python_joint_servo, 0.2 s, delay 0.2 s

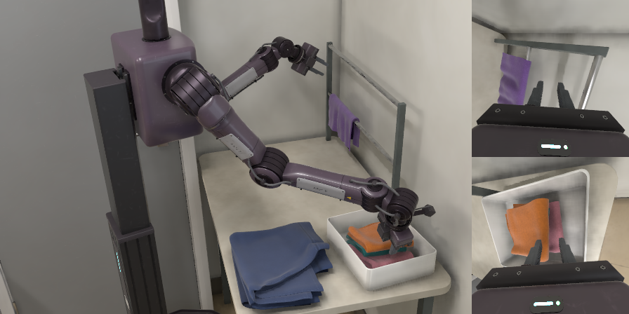R joints 33 7 52 59 7 -94 -45, 522 -466 95, 17 36 -92, -13 -91 -38, 34. L joints 34 0 6 82 -6 -60 -91, 764 260 361, 83 0 -56, 56 0 83, 29. Torso joints 881. Base. Camera -344 -1450 1081, 34 81 -47, 91 -42 -7
right.servo_j([0.573, 0.124, 0.903, 1.024, 0.125, -1.646, -0.785])
right.gripper.move(0.034)
left.servo_j([0.595, 0.005, 0.113, 1.424, -0.102, -1.041, -1.589])
left.gripper.move(0.029)
torso.move(0.881)
base.move(0.000, 0.000, 0.000)

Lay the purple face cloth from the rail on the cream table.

right.servo_j([0.454, 0.053, 0.782, 1.280, 0.137, -1.624, -0.761])
